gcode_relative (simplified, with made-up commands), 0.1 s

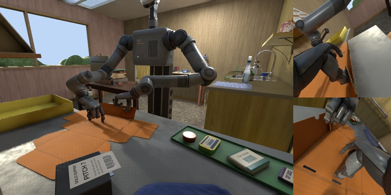R 538 -76 19, 2 1 -100, -12 99 0, 42, tips 15 7 124, 27 88 125, 6 44 75, -13 41 66. L 415 -6 53, 11 -30 -95, -32 89 -32, 27, tips 17 -17 107, 27 -76 109, 6 -44 75, -13 -40 66. Base. Camera 964 526 339, -82 -51 -27, -53 85 1

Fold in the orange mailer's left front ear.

T1 G91 G1 X0.0 Y0.0 Z0.0 A0.0 B0.0 C0.0 S47.8
T1 M100 (thumb) 1.4 -1.6 -0.5
T1 M100 (index) 0.0 1.0 0.4
T2 G91 G1 X4.2 Y4.3 Z9.4 A0.6 B0.7 C0.3 S26.6
